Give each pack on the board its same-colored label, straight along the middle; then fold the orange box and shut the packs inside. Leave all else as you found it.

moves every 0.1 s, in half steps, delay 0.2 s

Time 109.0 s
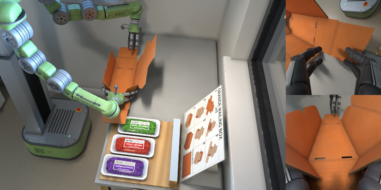C548 R467819539513544589599500486126t519400627i518601630m482579644r482422643e391775518 L484815634490577437471559576060t518538647i518462646m482462646r482538646e416757653

L487506465477448558500
L487514467478452562500
L487516471478456564500
L488512475478458564500
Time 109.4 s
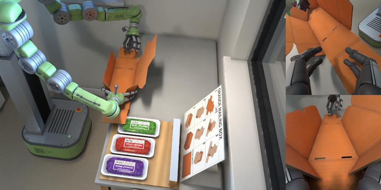C548 R467819539513544589599500486126t519400627i518601630m482579644r482422643e391775518 L481816627488563424429549552060t518538647i518462646m482462646r482538646e416757654

L488502477480460566500
L486492479480464566500
L491490487486478545500
L493494495
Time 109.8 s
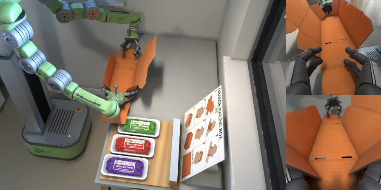C548 R467819539513544589599500486126t519400627i518601630m482579644r482422643e391775518 L479817621487543411402508518060t518538647i518462646m482462646r482538646e420758656

hold
hold
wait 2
R496498498
hold
